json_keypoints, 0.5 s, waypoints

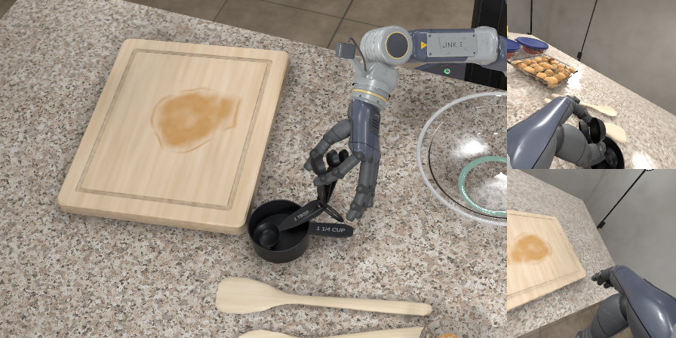R 592 2 256, 0 0 -100, 100 0 0, 96, tips 15 -12 123, 21 106 124, 4 106 125, -13 107 122, -28 104 102. L 622 544 150, 83 1 -56, 3 -100 2, 59, tips 20 -26 125, 21 -60 126, 4 -139 114, -16 -134 108, -36 -120 89. Camera 905 1315 1264, -14 -59 -80, -93 36 -11
{"right": {"points": [592.2, 2.3, 376.0, 533.9, 2.1, 256.2, 649.9, 2.1, 255.9], "thumb": [14.9, -12.0, 123.1], "index": [21.1, 105.6, 124.2], "middle": [3.9, 106.3, 125.3], "ring": [-12.6, 106.7, 121.6], "little": [-28.2, 104.3, 102.2]}, "left": {"points": [522.0, 542.3, 216.9, 622.8, 504.6, 150.9, 620.3, 583.2, 149.1], "thumb": [19.6, -26.1, 125.4], "index": [20.6, -60.1, 126.2], "middle": [3.7, -139.4, 114.1], "ring": [-16.0, -133.7, 108.4], "little": [-35.6, -120.4, 89.1]}}

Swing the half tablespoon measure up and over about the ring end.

{"right": {"points": [592.3, 2.1, 375.9, 534.1, 2.0, 256.0, 650.1, 2.0, 255.8]}, "left": {"points": [535.0, 540.5, 223.6, 630.2, 503.3, 149.6, 627.8, 581.4, 148.5], "index": [20.6, -59.2, 126.1], "ring": [-16.0, -133.8, 108.2], "little": [-35.5, -120.5, 89.0]}}
